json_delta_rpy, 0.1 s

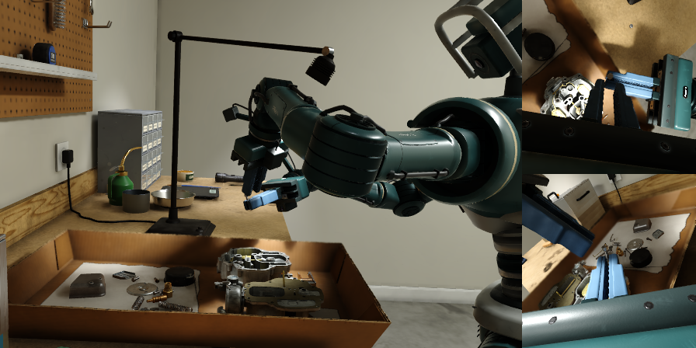R 416 325 155, 6 98 -21, 97 -11 -23, 3. L 402 342 195, 42 -21 -88, -6 -98 21, 14. Camera -231 1007 368, 67 -73 -16, -73 -68 6

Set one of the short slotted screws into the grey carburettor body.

{"right": {"position": {"x": -0.1, "y": 0.4, "z": -0.3}, "rotation": {"roll": -0.6, "pitch": -9.9, "yaw": 2.2}}, "left": {"position": {"x": -0.5, "y": -0.2, "z": -0.2}}}
